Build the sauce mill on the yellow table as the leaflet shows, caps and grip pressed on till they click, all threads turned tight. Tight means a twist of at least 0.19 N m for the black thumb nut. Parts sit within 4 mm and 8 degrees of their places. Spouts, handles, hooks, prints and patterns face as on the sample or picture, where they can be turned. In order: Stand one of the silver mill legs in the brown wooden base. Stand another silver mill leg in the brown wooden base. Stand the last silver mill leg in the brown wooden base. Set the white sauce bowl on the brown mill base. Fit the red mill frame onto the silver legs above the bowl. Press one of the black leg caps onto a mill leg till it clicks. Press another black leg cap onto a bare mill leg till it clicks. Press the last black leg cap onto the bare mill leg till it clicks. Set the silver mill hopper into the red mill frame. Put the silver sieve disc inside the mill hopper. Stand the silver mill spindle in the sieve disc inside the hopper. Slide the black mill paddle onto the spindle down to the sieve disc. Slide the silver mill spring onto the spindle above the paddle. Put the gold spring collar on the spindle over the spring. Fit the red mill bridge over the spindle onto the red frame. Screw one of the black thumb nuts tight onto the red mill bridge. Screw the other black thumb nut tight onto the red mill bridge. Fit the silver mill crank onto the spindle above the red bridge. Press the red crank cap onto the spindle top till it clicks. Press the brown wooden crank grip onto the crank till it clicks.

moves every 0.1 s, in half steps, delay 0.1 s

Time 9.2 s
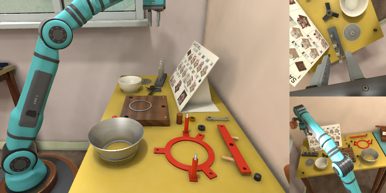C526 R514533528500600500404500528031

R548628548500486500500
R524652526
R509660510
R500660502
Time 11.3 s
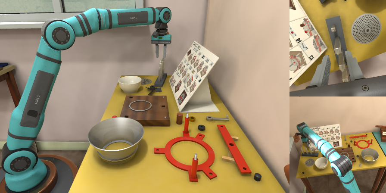C526 R519576533500600500403500524031

R499576502
R498590500
R496580499
R496562499
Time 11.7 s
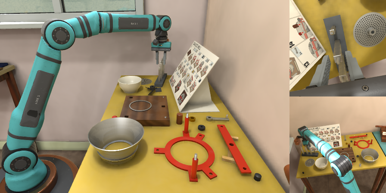C526 R519590533499600500403499524031

R496536499
hold
hold
hold
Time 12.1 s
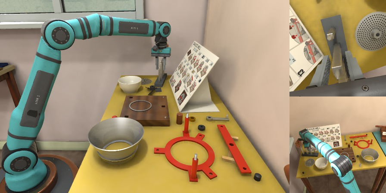C526 R519594533500600500403500524031

R498498500500500498469
hold
hold
hold
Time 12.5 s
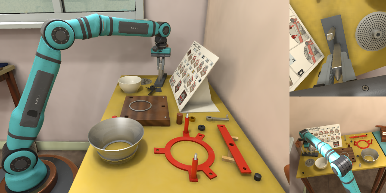C526 R519594533500600500403500524014

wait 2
R498472499
R495444497
R482410486
R460392473500498500500
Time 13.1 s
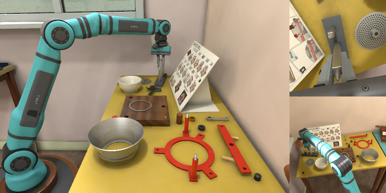C526 R518588533500600500403500524014

R425406448500496500500
R393430425500494500500
R375456404500494500500
R370472390500494500500
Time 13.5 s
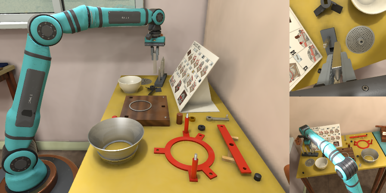C526 R504575522500600500402500521014

R383482374500492500500
R397484360500492500500
R416484345500492502500
R433484337500492502500
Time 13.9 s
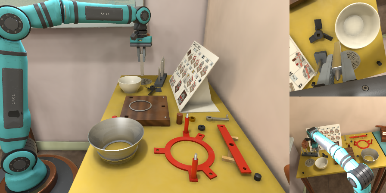C526 R486573498500600500401500516014

R449484332498492500500
R458484328498492500500
R468484327498492500500
R474484326498492500500
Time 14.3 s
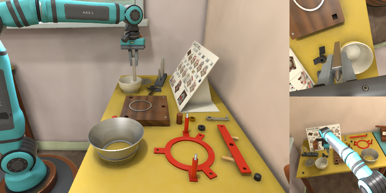C526 R480571474500600500401500512014

R480484325498492500500
R482484323498492500500
R484486323498494500500
R484492325498494500500
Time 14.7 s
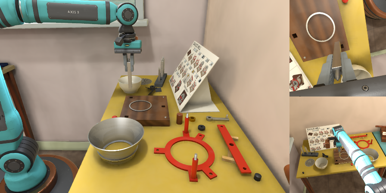C526 R477569443500600500400500508014

R487512333498494500500
R487534349498494500500
R491554388498494500500
R494560430
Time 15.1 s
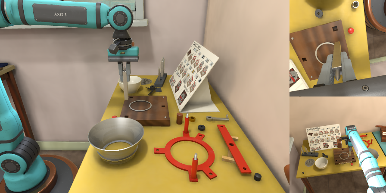C526 R475575420500600500400500504014

R496544466
hold
R498508494
hold
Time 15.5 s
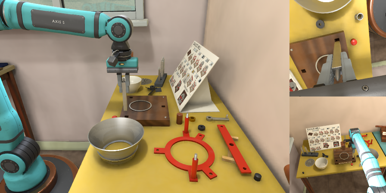C526 R475579418499600500400499504014

hold
hold
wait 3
R500518500
R500540500500498498500
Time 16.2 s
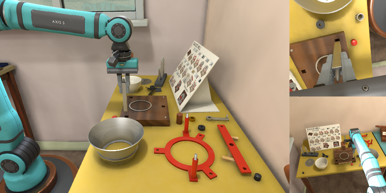C526 R475580418500600500400500504014

R500550500
R498546500
R498528500
hold
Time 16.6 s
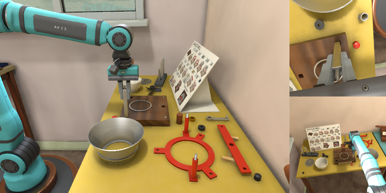C526 R475588418500600499400500503014

hold
hold
hold
R498516498
R498534498
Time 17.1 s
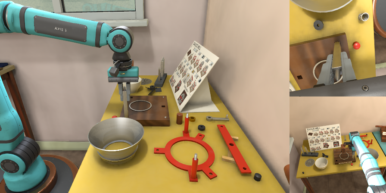C526 R475588418500600499400500503014

R498546498
R498550500
R498538500
hold
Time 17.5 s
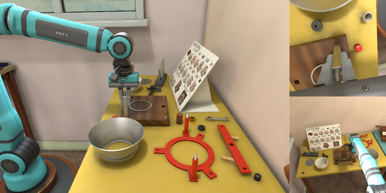C526 R475594418500600500400500503014

hold
hold
R500512498
R500506498
R500502498
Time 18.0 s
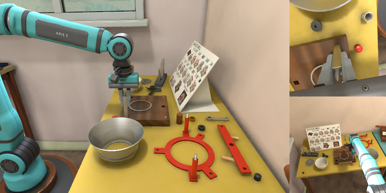C526 R475594418500600500400500503014

R498500498
R498498498
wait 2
R498498500500500500513
hold
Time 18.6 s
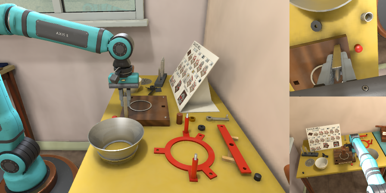C526 R476594418500600500400500503027

R498498500
hold
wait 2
R498470500
R498440500
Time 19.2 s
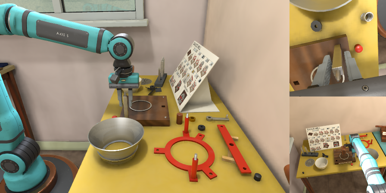C526 R476594418500600500400500503027

R500398506
R505372520502502498500
R518364552
R529370587504504498500
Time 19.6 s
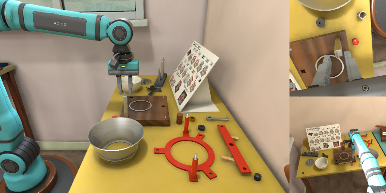C526 R477576421501600500400501503027

R538384615506506500500
R545394630506506500500
R546400636506506500500
R548404640508506500504
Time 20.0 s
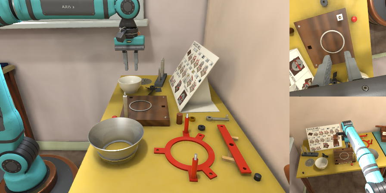C526 R485556442501600503400501507029

R549408643508508498500
R548412647508508497500
R550418651508508497500
R552426654508508499500
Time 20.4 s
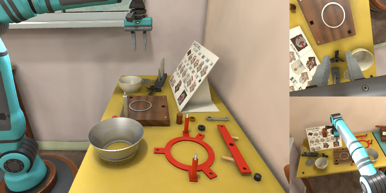C526 R493543466502600507401501511031

R554438657510508499500
R556448661510508499500
R556462662510506499500
R556472666508508499500
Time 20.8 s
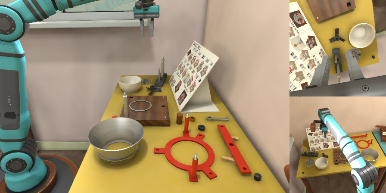C526 R502535491503599511401501515031

R557488668510508499500
R557498669510508499500
R557508667510508498500
R557518667508508499500
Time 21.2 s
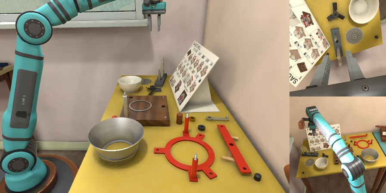C526 R512534518504599515402501520031

R555538661508508501500
R550562647508506500500
R540598618508504498500
R526628585506504499500
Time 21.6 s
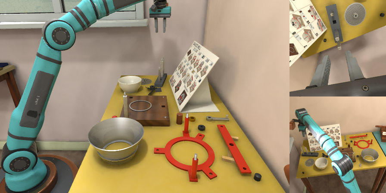C526 R520545540504598519403500523031

R512648549
R505654522
R499634506
R498602500
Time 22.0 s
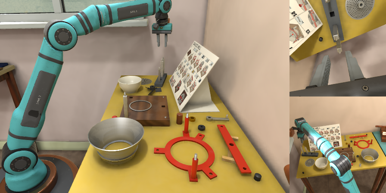C526 R522567545504598520403500524031

R496560499
R496528499
hold
hold
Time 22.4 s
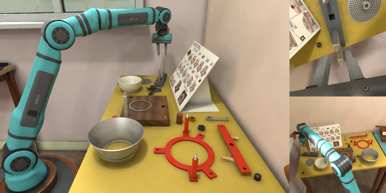C526 R521575545505598520403500524031

hold
hold
R500522500
R500550502
R500578502
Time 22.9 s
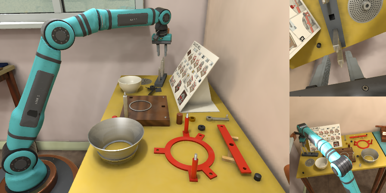C526 R522578545505598520403500524031

R500590500
R498582498
R498564498
R498536498
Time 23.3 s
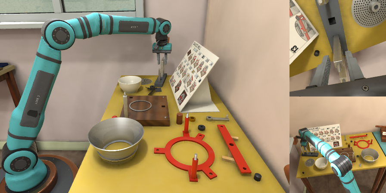C526 R522592545505598520403500524031

hold
hold
hold
R496498499500498500469
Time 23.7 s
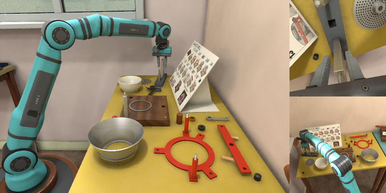C526 R522594545505598520403500524031

hold
hold
R498496500
hold
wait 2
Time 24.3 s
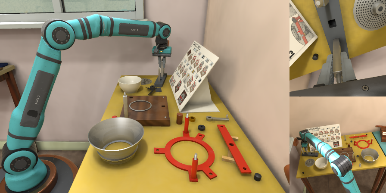C526 R522594545504598520403500523014

R498472498
R497444495
R497416466
R494398436
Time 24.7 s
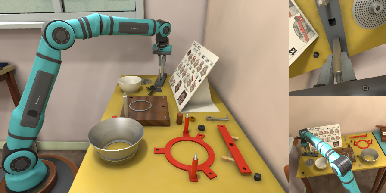C526 R522586543504598520403500523014

R495374429
R495354438
R493350438
R491366422500496500500
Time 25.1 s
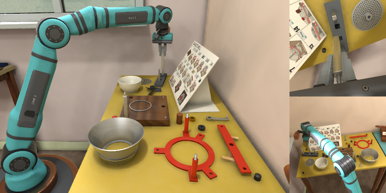C526 R521567533505598520403500523014

R490414388500494500500
R489464357500492500500
R486508338500490500500
R485532332500490500500
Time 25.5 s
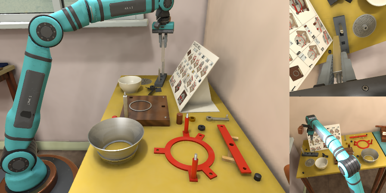C526 R520558513504598521402500519014

R485544330498490500500
R484546332498490498500
R484548331498490500500
R484548331498490500500
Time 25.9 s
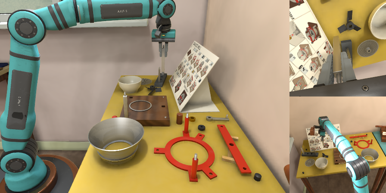C526 R518565486503598521401500513014

R485548329498490500500
R485548331498490500500
R486546333498490498500
R487544343498490500500
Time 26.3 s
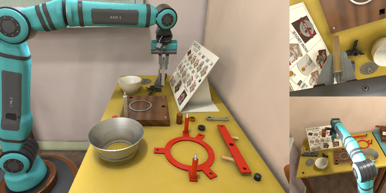C526 R517573459501598521400500508014

R489538366498492500500
R490528396500494500500
R492516436
hold
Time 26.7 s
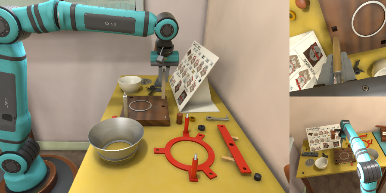C526 R515579440501598521400500504014

hold
hold
hold
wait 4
R500520500498500500500
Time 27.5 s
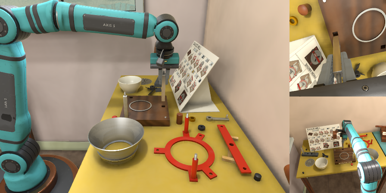C526 R515579439501598521400500504014

R502540500
R502550500
R500544500
R498526500
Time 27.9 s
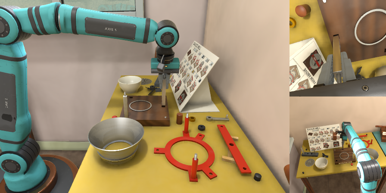C526 R516587439500598520400500504014

R496512500
hold
hold
hold
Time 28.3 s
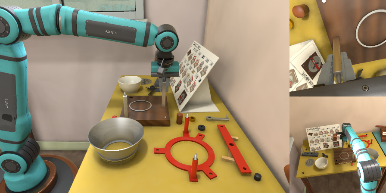C526 R516588439501598520400500504014

R498514498
R498532498
R498544500
R498546500
R498534500
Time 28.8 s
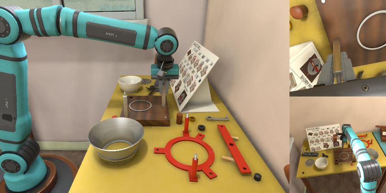C526 R516594439500598520400500504014

hold
R498518500
hold
R498512500
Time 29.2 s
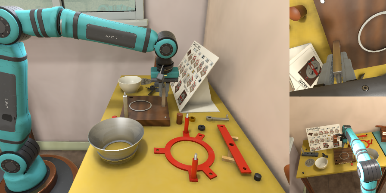C526 R516594439501598520400500504014

R498506500
R498502500
R498500500
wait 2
R498500498498500498513
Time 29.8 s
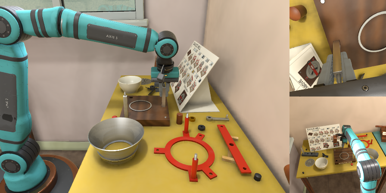C526 R516594439500598520400500504014

hold
hold
hold
hold
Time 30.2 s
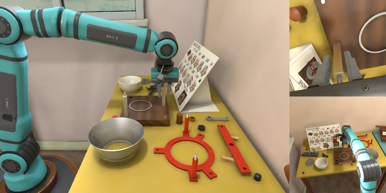C526 R516594439501598519400500504027

hold
R496470500
R496440502
R498402510502500500500
R498384526502502500500
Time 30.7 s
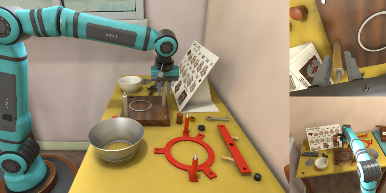C526 R516587439501598519400500504027

R503398568504504500500
R506430614506506500504
R510464650506508498500
R509484666508508498500
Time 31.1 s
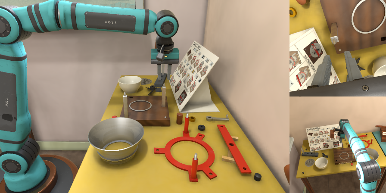C526 R517574454502598522400500506031

R509494670508508498500
R509496672510508497500
R509500672510508499500
R509500672510508499500
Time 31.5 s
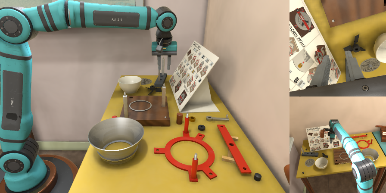C526 R519574481504597525401501511031

R510498672510508499500
R510500674510508499500
R510500674510508497500
R510500674510508497500
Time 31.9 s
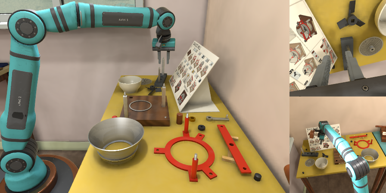C526 R521574509505595529401501516031

R509498672508508499500
R509498672508508499500
R510500668510508499500
R509500661510508498500
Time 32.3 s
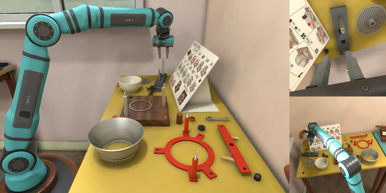C526 R523574536507594533402500520031

R506500635508508499500
R504498603506506499500
R502496563
R500496531
